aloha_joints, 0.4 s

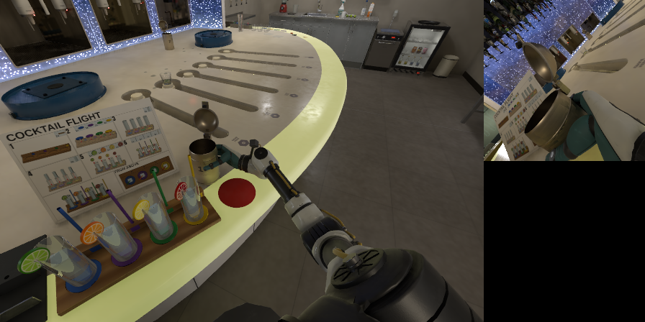R joints 20 32 80 102 -41 18, 610 -275 95, 34 94 -8, 94 -34 0, 96, tips 16 -10 123, 21 101 125, 4 100 126, -13 100 121, -28 98 106. Torso joints 405. Base. Head -35 41. Camera 65 -54 595, 60 -43 -67, -58 -81 0
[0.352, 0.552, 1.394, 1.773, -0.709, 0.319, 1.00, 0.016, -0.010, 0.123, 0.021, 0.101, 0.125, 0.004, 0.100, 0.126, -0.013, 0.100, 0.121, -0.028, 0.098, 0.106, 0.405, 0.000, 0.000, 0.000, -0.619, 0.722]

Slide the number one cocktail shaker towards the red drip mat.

[0.354, 0.554, 1.409, 1.755, -0.710, 0.349, 0.87, 0.014, 0.000, 0.126, 0.021, 0.094, 0.127, 0.005, 0.100, 0.126, -0.012, 0.095, 0.122, -0.027, 0.098, 0.106, 0.405, 0.000, 0.000, 0.000, -0.617, 0.722]
